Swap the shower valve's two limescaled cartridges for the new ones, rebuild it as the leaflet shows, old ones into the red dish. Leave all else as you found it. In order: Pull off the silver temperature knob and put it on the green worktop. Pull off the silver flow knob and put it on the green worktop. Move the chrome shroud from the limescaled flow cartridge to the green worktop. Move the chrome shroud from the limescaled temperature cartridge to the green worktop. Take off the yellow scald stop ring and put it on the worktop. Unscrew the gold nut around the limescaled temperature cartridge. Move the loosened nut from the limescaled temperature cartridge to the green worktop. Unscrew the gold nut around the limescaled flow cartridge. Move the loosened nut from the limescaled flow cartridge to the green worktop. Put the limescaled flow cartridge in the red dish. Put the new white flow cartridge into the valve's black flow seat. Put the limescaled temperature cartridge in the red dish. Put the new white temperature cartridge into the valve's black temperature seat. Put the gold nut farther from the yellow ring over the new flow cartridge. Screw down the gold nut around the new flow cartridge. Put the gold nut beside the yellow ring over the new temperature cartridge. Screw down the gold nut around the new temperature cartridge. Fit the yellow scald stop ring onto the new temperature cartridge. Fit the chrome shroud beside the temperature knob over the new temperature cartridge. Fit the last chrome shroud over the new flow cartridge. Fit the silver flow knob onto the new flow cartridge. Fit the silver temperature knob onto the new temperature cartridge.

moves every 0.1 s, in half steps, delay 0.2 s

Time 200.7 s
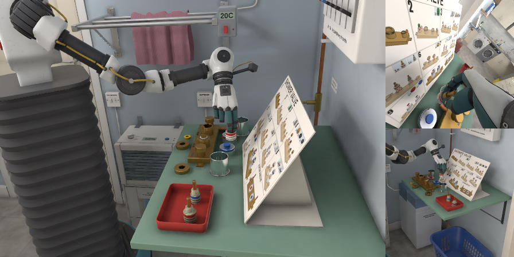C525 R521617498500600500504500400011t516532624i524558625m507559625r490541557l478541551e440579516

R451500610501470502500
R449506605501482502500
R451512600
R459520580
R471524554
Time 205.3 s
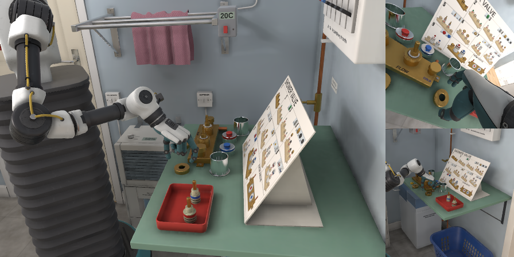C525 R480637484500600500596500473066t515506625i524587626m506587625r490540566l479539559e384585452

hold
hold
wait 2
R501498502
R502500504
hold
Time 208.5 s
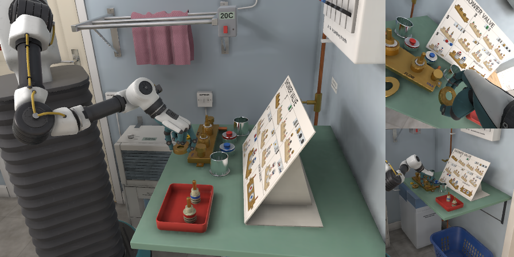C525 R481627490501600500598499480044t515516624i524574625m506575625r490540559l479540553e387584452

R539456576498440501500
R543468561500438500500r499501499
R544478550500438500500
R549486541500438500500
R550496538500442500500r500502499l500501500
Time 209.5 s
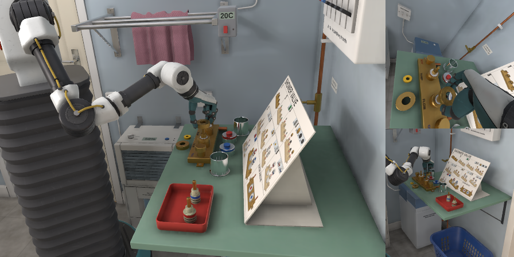C525 R500622516500600500577500564044t515516624i524574625m506575625r490543556l478542551e410590469

R498516501500500500500
hold
hold
hold
hold
hold
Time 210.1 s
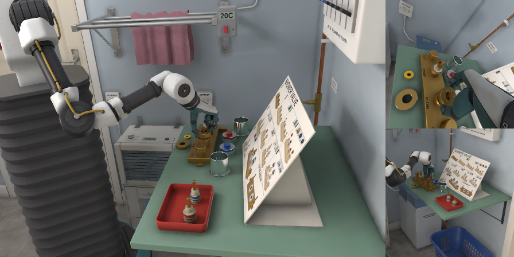C525 R500629516500600500577500564044t515516624i524574625m506575625r490543556l478542551e408592472

R496496500
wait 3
R497498504
R497502504
R496510502
R496516502
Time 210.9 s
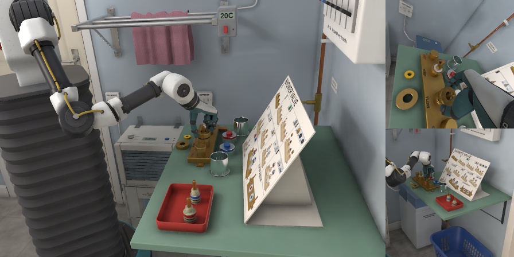C525 R500629515500600500577500564044t515516624i524574625m506575625r490543556l478542551e408592472

R498516501
R499510503
R498506501
hold
hold
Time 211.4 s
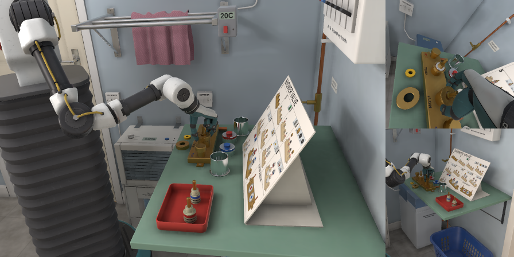C525 R499633516500600500577500564044t515516624i524574625m506575625r490543556l478542551e407594473

R497500499498508501500
R497498499500516500500
R496498497500528500500
R498498496500540500500
R498500496498566501500
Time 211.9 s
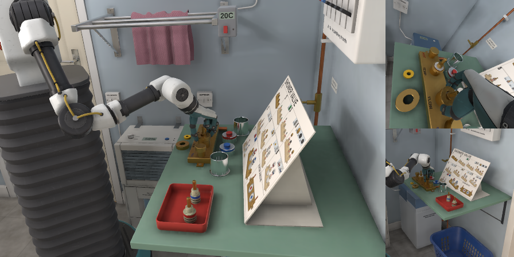C525 R499633516500600500580499560044t515516624i524574625m506575625r490543556l478542551e406594474

R496500497498590501500
R497500499498604501500
R497500499498608501500
R496498500498610501500
R496498500498610501500
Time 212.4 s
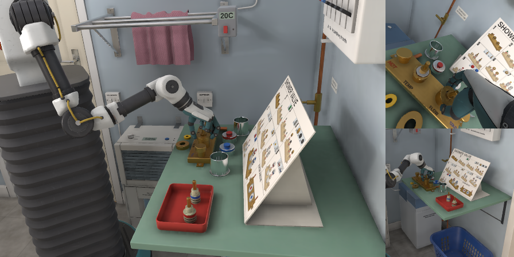C525 R500633515500600501600500504044t516516624i524575625m506575625r490543556l478542551e400602490

R496500500498608501500
R496498500498608501500
R496498500498608501500
R496498500498608501500
R496498500498608501500
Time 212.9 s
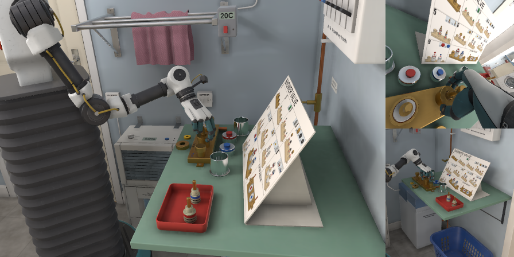C525 R500633515501600501554500416044t516516624i524575625m506575625r490543556l478542551e407601514

R496498500501600502500
R496498500501564502500
R494496501500528500500
hold
R496498502
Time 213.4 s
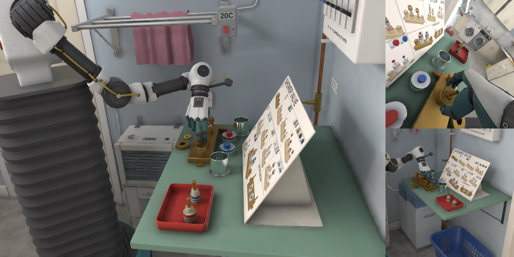C525 R500633515500600500481500402044t516516624i524574625m506575625r490543556l478542551e425590524

R496498502
hold
Rt500510499i499494499m500494499
R496498502500496500500t499500500i500499500m500499500
R496496502500488500500t500498500i500502500m500502500
R496496502500474500500t500496500i500504500m500504500
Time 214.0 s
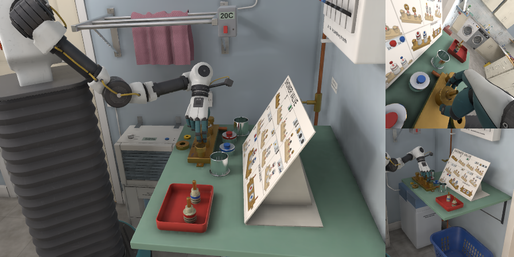C525 R499633515500600499480500402044t517515624i524575625m506575625r490543556l478542551e425590524

R499496503502448499500i500505500m500505500
R499496503502418499500
R498496501500396500500t499500500i500503500r500499502l500500502
R497496499499388498500t498501500i499502500m500501500r500498506l501498505
R497496499499386498500i499501500m500501500r500498504l501497505
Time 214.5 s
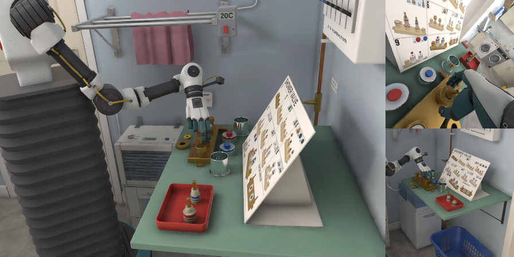C525 R499633515500600500515500401054t517511624i525580625m506580625r490543556l478542551e418595522

R498494501499388498500r500497504l501498505
R500494500501388497500r500498504l500500503
R500496500502388499500l500500502
R498496501502386499500l500500502
R499496503502386499500r500501502
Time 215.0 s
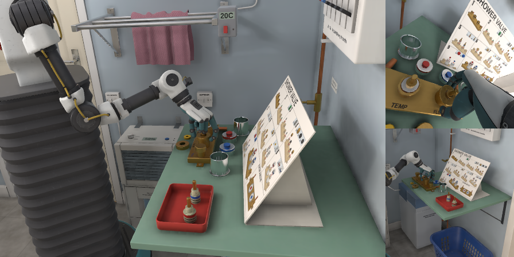C525 R499633515500600499594500466054t515512624i524581625m506581625r490539563l478540558e402603504

R499496503502388499500
R499494503502392499500
R501494502503394501500
R501494502503396501500
R501494502503398501500
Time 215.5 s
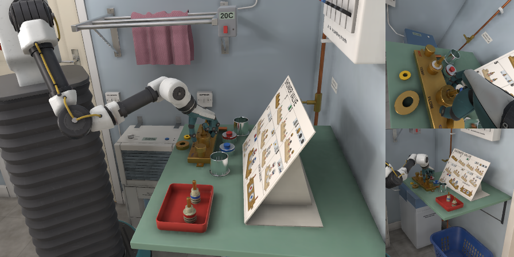C525 R499634515500600499581501559054t515512624i524581625m506581625r490540566l478539559e404596477

R501494502503396501500
R501494502501396502500
R501494502501394502500
R499494503501398502500
R497492504501430502500
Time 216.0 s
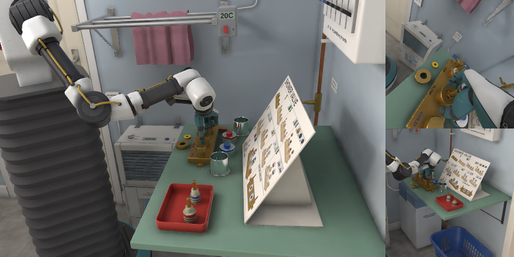C525 R499634515501600499503501600054t515512624i524581625m506581625r490540566l478539559e421587476

R495492504501470502500
hold
hold
hold
R498496501
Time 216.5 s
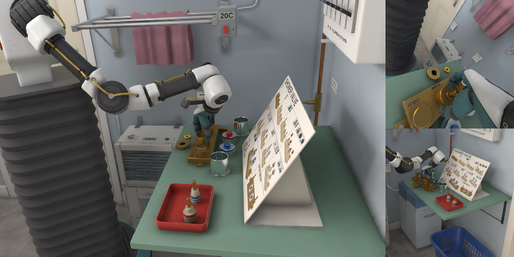C525 R499633515501600500464500593054t515512624i524581625m506581625r490540566l478539559e432583488

Rt500505500i500495500m500495500
hold
Rt500505500i500495500m500495500
Rt499499500i500495500m500501500
R497498499500504500500t499500500i500499500m500499500
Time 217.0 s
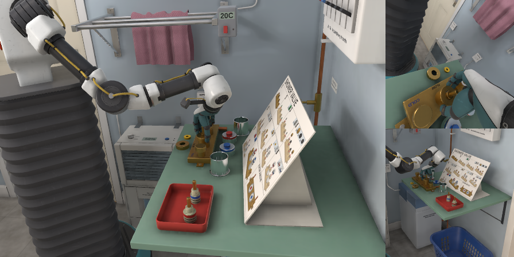C525 R499633515500600500464500593047t516515624i524577626m506577625r490540566l478539559e433583488

R497498499500516500500t500508499i500497499m500496499r500500499l501500499
R497496499500534500500t501516497i499493498m500492498r500500497l501500497
R498496501499566498500t502521496i499490498m500490497
R498496501499594498500r500500497
R497496499500606500500i499489499m499489498r500500497l500500498
R497496499502606499500l500500498
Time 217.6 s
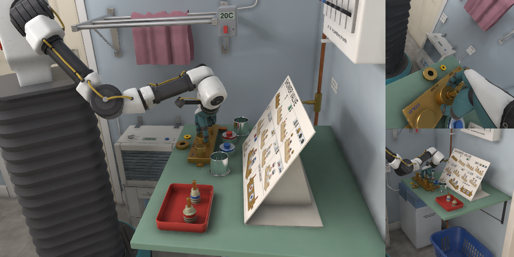C525 R499634515500600499487501599044t515517624i524576625m507577625r490540563l479540557e427585481

R498496501501604497500i498488498r500500497l501501498
R498496501499604498500m500488497r500501497l501501498
R498496501500604500500
R498496501499606498500r500501498l500500498
R498496501497610499500
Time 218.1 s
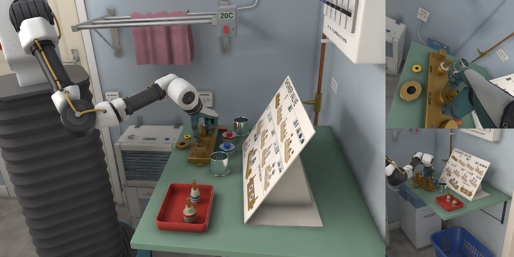C525 R499633515500600500571500571043t515518624i524576625m506577625r490540559l479540554e408592472

R498496501497612499500
R498496501498614501500m500489497r499501499l500501499
R497496499498612501500
R497496499498614501500
R497496499496614502500r500501499
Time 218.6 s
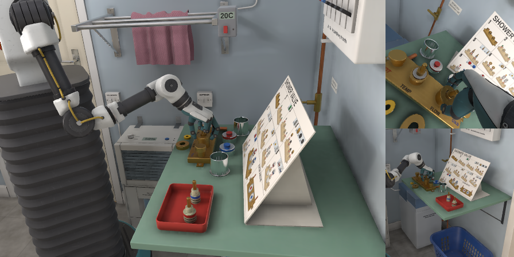C525 R499634515500600501599500483043t515518624i524576625m506576625r490541557l479541552e400603496

R498496501496614502500
R496496502498614501500
R496496502500612500500t500520496i498490498r500501499l500500499
R496494502500612500500
R496494500498588501500
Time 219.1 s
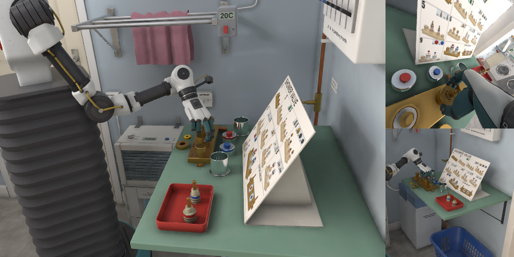C525 R500634515500600500540500408043t516517624i524575625m506576625r490542556l478542551e412599518

R496494500498548501500
hold
hold
hold
Rt500510499i499495500m500495499
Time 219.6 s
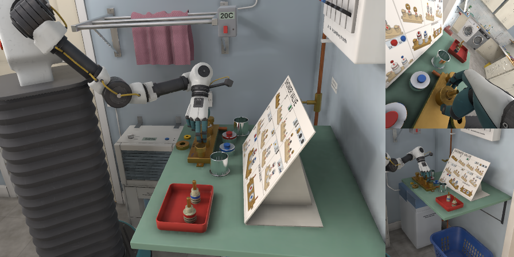C525 R500634515500600500481500402043t515517624i524575625m506576625r490543555l478542551e425590524

R496494502500496500500t499500500i500500501m500501500
R496494502500482500500t500498500i500502500m500502500
R496496502500464500500t500496500i500504500m500504500
R498498501502432499500i500504499m500504500
R498498501502404499500
R498498501499390498500r500499502l500499501
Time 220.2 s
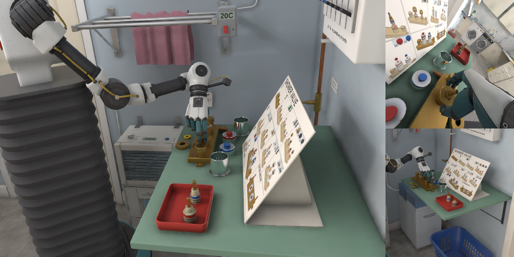C525 R499633515500600500492500400049t516514624i524578626m506578625r490543555l478542551e423592524

R497496499499388498500t499500500i500501500r500498506l501498505
R498496501499386498500r500498504l500499504
R498496501499386498500r500499507l501499506
R498496501499386498500
R498496501502388499500r500500504l501499504
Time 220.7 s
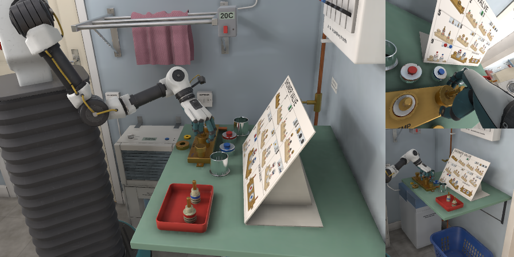C525 R499634515499600500574500432054t515512624i524581625m506581625r490541560l478540554e405602511

R499496503502388499500r500500502l500500502
R499496503502386499500
R499496503503388501500
R499494503503392501500
R501494502503396501500
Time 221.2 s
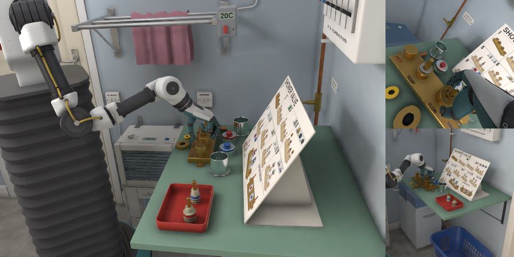C525 R499634515500600499597500525054t515512624i524581625m506581625r490541565l479539559e401600484

R501494502503396501500
R501494502503396501500
R499494503503398501500
R499494503501396502500
R499496503501392502500
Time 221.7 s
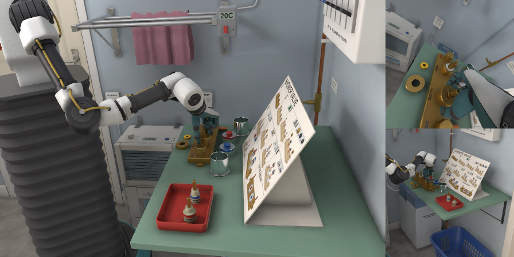C525 R499634515500600499538501592054t515512624i524581625m506581625r490541566l479539559e415589472

R499494503501412502500
R497492504501452502500
R496494502501484502500
R496494500
hold
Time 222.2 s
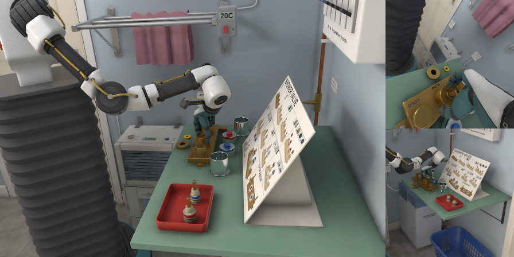C525 R500634515501600500465500594054t515512624i524581625m506581625r490541566l479539559e432583487

Rt500505500i500495500m500495500
hold
Rt500505500i500495500m500495500
R498498501500502500500t500501500i499500500m500499500
R498498501500504500500t500508499i499497500m500497499r500500499l500500499
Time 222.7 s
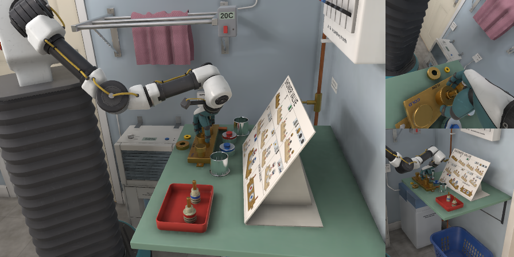C525 R499633515500600500464500593048t515515625i524578625m506578625r490541566l479539559e433583488

R497498499500516500500t501516497i499493499m500493498r500500497l501500497
R496496500499534498500t501521496i499490499m500491498
R498496501499568498500m500491498r500500497l501501497
R498496501500594500500t502520496i499489498m500489497r500500497l501500498
R496496500500606500500l500500498
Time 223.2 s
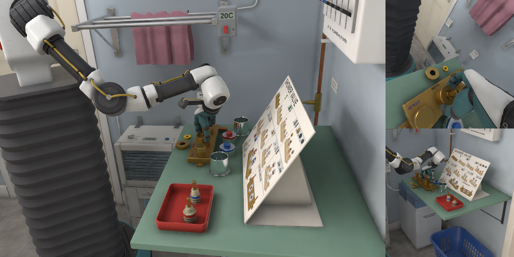C525 R499634515500600500475500597044t514517624i524577625m506577625r490541563l479539557e430584485

R496496502500606500500r500500497l500500498
R498496501499602498500
R498496501501602497500t503520496r500501497l500501498
R498496501499604498500
R498496501499608498500
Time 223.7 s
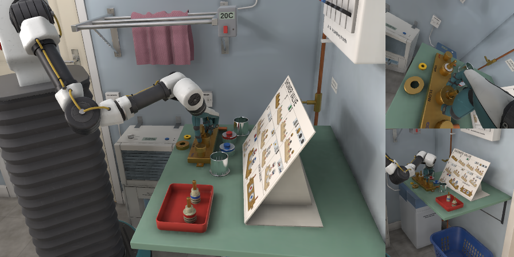C525 R499634515499600500557501582044t514517624i524576625m507577625r490540559l479540554e412590472

R498496501499610498500t503520496r499501499l500501499
R498496501497612499500
R498496501498614501500
R498496501498614501500r500501499l500501499
R498496501498614501500
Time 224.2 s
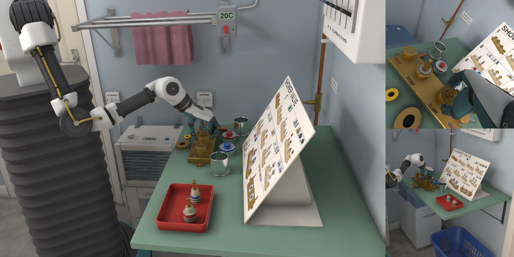C525 R499634515500600501600500503044t515517624i524576625m507576625r490542557l478541552e400602490

R498496501496614502500
R498496501496614502500
R498496501498612501500
R498496501498612501500
R498494501498612501500
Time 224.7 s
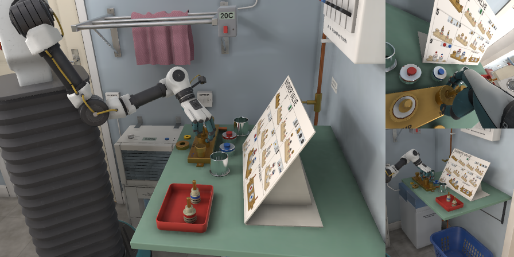C525 R499634515500600501557501418044t516517624i524576625m507576625r490543556l478542551e408601515

R498494501498588501500
R498494501500546500500
R497494499500514500500
R497494499500502500500
hold
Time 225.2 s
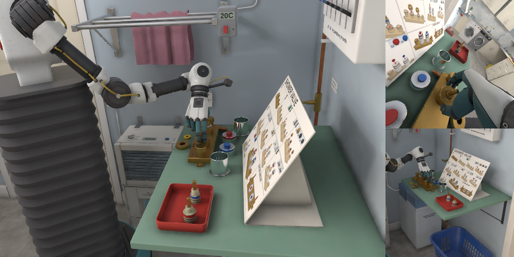C525 R499634515500600500482500402044t515517624i524576625m506576625r490543556l478542551e425590524

Rt501516497i500493499m499493498
Rt500505500i500497500m500498500
R498494501500496500500t500499500i500501500m500501500
R498496501500482500500t500497500i500503500m500503500
R496496502500464500500t500497500i500504500m500504500
R496498502500434500500
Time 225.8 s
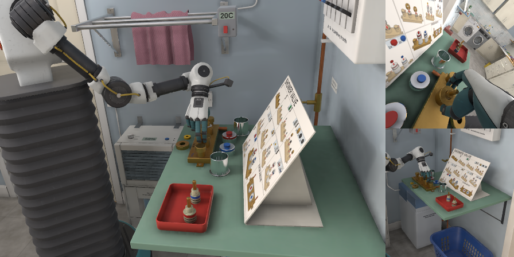C525 R499634515500600500482500402046t515515625i524576625m506576625r490543556l478542551e425590524

R496498502500406500500r500499501l500499501
R496498500500390500500i500501500m500501500r500497503l500500503
R496496500499388498500m500501500r500498506l500499504
R498498501501388497500l501498505
R498498501502388499500m500501500r500500503
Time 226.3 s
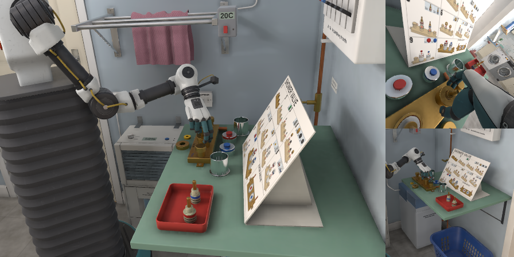C525 R499634515499600500543500410053t515512625i524580625m506580625r490541557l478542552e412599518

R498496501500388500500i500501500r500500502
R498496501500388500500r500500502l500500502
R499498503502386499500r500500502
R499498503502388499500r500500502
R499496503502388499500r500500502l500500501
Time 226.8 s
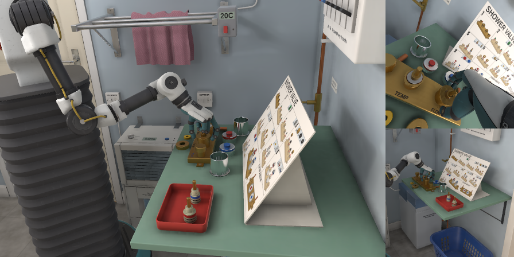C525 R499634515499600499599500486054t515512625i524581625m506581625r490540563l478540557e400603496

R499496503503392501500
R498496501504396503500l501499501
R499496503503398501500
R501494502503396501500
R501494502501396502500
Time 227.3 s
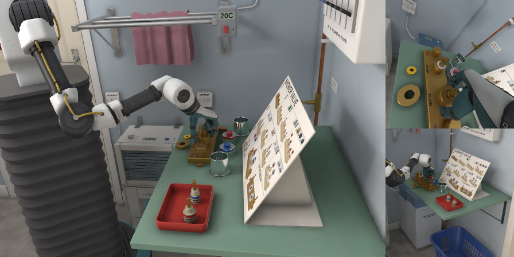C525 R499634515500600499569501572054t515512625i524581625m506581625r490540566l478540559e408592473

R501494502501396502500
R497496504501392502500
R497494504502410504500
R495494504502452504500
hold
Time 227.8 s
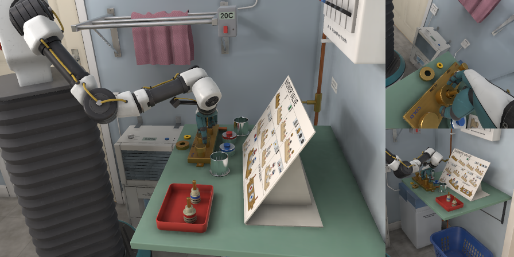C525 R500634515502600499485501599054t515512625i524581625m506581625r490540566l479539560e427585482

hold
hold
hold
hold
Rt500505500i500495500m500495500
